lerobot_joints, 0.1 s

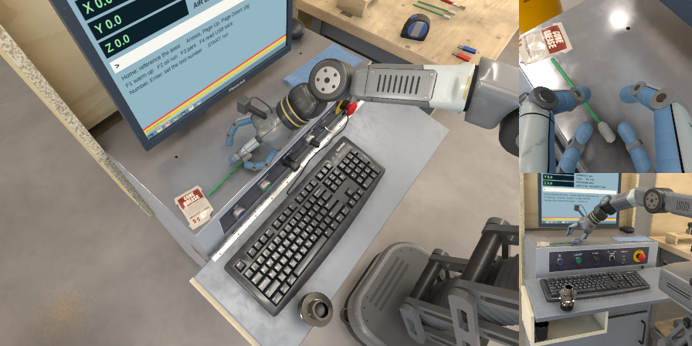R joints -15 79 29 40 40 75, 648 274 999, 44 56 -70, 25 -83 -50, 42, tips 0 -28 123, 27 0 123, 0 27 123, -27 0 123. Torso joints 319. Camera 392 498 1498, 34 -37 -86, -75 -66 -1
{"j1.pos": -15.5, "j2.pos": 78.8, "j3.pos": 28.6, "j4.pos": 40.2, "j5.pos": 40.4, "j6.pos": 75.1, "grip.pos": 33, "thumb_x.pos": 0.0, "thumb_y.pos": -28.0, "thumb_z.pos": 123.0, "index_x.pos": 27.5, "index_y.pos": 0.0, "index_z.pos": 122.7, "middle_x.pos": 0.0, "middle_y.pos": 27.5, "middle_z.pos": 122.7, "ring_x.pos": -27.4, "ring_y.pos": 0.0, "ring_z.pos": 122.7, "t1.pos": 319.2}

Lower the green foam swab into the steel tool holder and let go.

{"j1.pos": -15.5, "j2.pos": 79.3, "j3.pos": 28.4, "j4.pos": 40.4, "j5.pos": 40.2, "j6.pos": 74.8, "grip.pos": 34, "thumb_x.pos": 0.0, "thumb_y.pos": -28.1, "thumb_z.pos": 123.0, "index_x.pos": 27.8, "index_y.pos": 0.0, "index_z.pos": 122.8, "middle_x.pos": 0.0, "middle_y.pos": 27.8, "middle_z.pos": 122.8, "ring_x.pos": -27.8, "ring_y.pos": 0.0, "ring_z.pos": 122.8, "t1.pos": 319.2}
